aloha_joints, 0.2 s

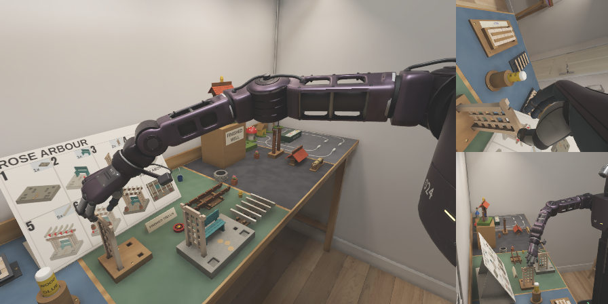R joints 90 10 -109 52 99 -27 -39, 696 27 167, 48 -13 -87, 31 95 3, 23, tips 13 21 104, 20 57 105, 5 57 106, -9 34 55, -18 33 50. Torso joints 740. Base. Camera 281 322 471, 34 -86 -38, -94 -35 -3
[1.563, 0.170, -1.908, 0.905, 1.730, -0.469, -0.681, 0.29, 0.013, 0.021, 0.104, 0.020, 0.057, 0.105, 0.005, 0.057, 0.106, -0.009, 0.034, 0.055, -0.018, 0.033, 0.050, 0.740, 0.000, 0.000, 0.000]

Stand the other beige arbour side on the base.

[1.547, 0.165, -1.906, 0.893, 1.728, -0.462, -0.690, 0.25, 0.013, 0.025, 0.103, 0.020, 0.055, 0.104, 0.005, 0.055, 0.105, -0.009, 0.034, 0.055, -0.018, 0.033, 0.050, 0.740, 0.000, 0.000, 0.000]
